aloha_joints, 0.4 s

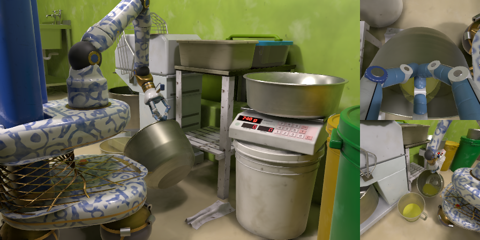R joints -9 46 19 121 -62 56 -71, 407 9 412, 1 -61 -79, -87 39 -30, 2, tips 0 -9 143, 4 0 140, -11 7 149. Torso joints 137. Camera -414 -1027 769, 64 72 -26, 75 -66 1
[-0.156, 0.798, 0.324, 2.107, -1.089, 0.971, -1.241, 0.01, 0.000, -0.009, 0.143, 0.004, 0.000, 0.140, -0.011, 0.007, 0.149, 0.137]

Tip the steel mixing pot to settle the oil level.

[-0.199, 0.930, 0.282, 2.059, -1.160, 0.918, -1.148, 0.08, 0.000, 0.004, 0.135, -0.011, -0.006, 0.129, 0.020, -0.012, 0.123, 0.137]
